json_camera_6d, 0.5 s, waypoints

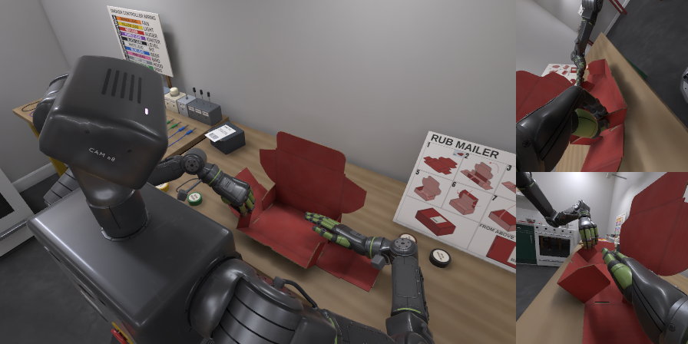R 179 225 907, -65 55 52, -46 -84 30, 30, tips 55 104 74, 27 144 97, 4 154 102, -18 145 97, -40 124 84. L -45 125 981, 32 63 71, -81 -22 55, 0, tips 16 -39 124, 22 -52 125, 5 -52 124, -12 -51 122, -28 -49 110. Base. Camera 797, -6 -77 -64
{"right": {"position": [0.179, 0.225, 0.907], "rotation": [-0.600, 0.042, -0.799, -0.459, -0.836, 0.301], "gripper": 0.030, "thumb": [0.055, 0.104, 0.074], "index": [0.027, 0.144, 0.097], "middle": [0.004, 0.154, 0.102], "ring": [-0.018, 0.145, 0.097], "little": [-0.040, 0.124, 0.084]}, "left": {"position": [-0.045, 0.125, 0.981], "rotation": [-0.498, 0.749, -0.437, -0.808, -0.216, 0.549], "gripper": 0.000, "thumb": [0.016, -0.039, 0.124], "index": [0.022, -0.052, 0.125], "middle": [0.005, -0.052, 0.124], "ring": [-0.012, -0.051, 0.122], "little": [-0.028, -0.049, 0.110]}, "base": [0.000, 0.000, 0.000]}

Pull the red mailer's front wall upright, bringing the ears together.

{"right": {"position": [0.178, 0.236, 0.912], "rotation": [-0.586, -0.032, -0.810, -0.438, -0.828, 0.350], "gripper": 0.030, "thumb": [0.055, 0.104, 0.074], "index": [0.027, 0.143, 0.096], "middle": [0.004, 0.153, 0.102], "ring": [-0.018, 0.145, 0.097], "little": [-0.045, 0.118, 0.090]}, "left": {"position": [-0.021, 0.114, 1.006], "rotation": [-0.535, 0.663, -0.524, -0.808, -0.219, 0.548], "gripper": 0.000, "thumb": [0.017, -0.058, 0.117], "index": [0.020, -0.041, 0.121], "middle": [0.005, -0.048, 0.123], "ring": [-0.012, -0.048, 0.121], "little": [-0.028, -0.049, 0.110]}, "base": [0.000, 0.000, 0.000]}
